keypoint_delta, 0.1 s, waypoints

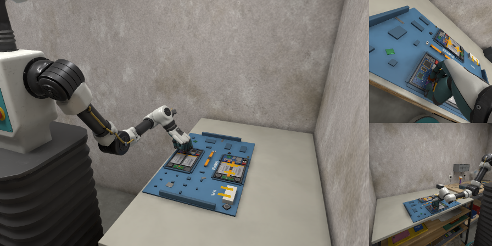R -10 663 1144, -4 100 8, 93 6 -36, 6, tips 18 32 107, 19 62 108, 6 44 69, -9 41 62, -21 40 56. Base. Camera 682, 0 40 91, 100 0 0

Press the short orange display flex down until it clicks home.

R499515504496500490488500494t500500500i499500500m500500504r500500504l500499503 B500500500
